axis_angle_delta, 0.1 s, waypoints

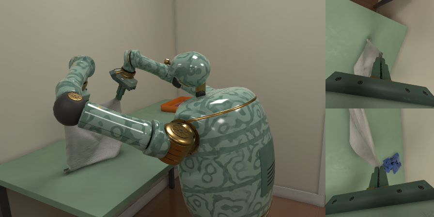R 601 -96 275, 50 -1 -87, 87 0 50, 2. L 596 212 274, 49 0 -87, 87 0 49, 2. Base. Camera -308 953 548, 52 -82 -24, -85 -52 -5

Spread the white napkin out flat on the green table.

right position: 3.0 0.1 3.5; rotation: -0.04 -1.00 0.00 6.4; gripper: 0.1
left position: 3.2 0.1 3.6; rotation: -0.03 -1.00 -0.01 6.4; gripper: 0.0
base: 0.0 0.0 0.0
